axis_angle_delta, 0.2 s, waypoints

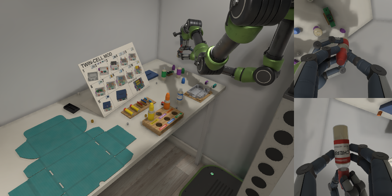R 639 -282 995, 100 5 -8, -8 93 -36, 25, tips 0 -23 145, 12 20 146, -12 18 146. L 627 -268 1042, 31 -28 -91, 75 -51 42, 12, tips 0 15 143, 12 -14 146, -12 -15 146. Base. Camera -121 891 1545, 55 -61 -57, -73 -69 3

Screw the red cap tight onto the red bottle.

right position: 0.0 0.0 0.0; gripper: 1.0; thumb: 0.0 1.6 -0.5; index: 0.0 -1.0 -0.3; middle: 0.0 -1.5 -0.5
left position: 0.0 0.0 0.0; rotation: -0.27 0.33 0.90 1.7; gripper: 0.0; thumb: 0.0 -0.4 -0.1; index: 0.0 0.4 -0.1; middle: 0.0 0.4 -0.1
base: 0.0 0.0 0.0
